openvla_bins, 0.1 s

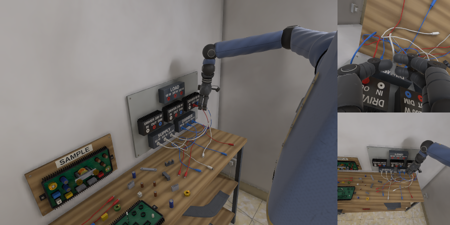R 227 -29 1309, -3 88 48, -36 44 -83, 2, tips 0 -14 159, 15 8 161, -15 13 160. Base. Camera 750, -6 -91 -40

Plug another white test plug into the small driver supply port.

121 128 135 130 145 137 0 128 128 128 128 128 128 128 128 128 128 128 128
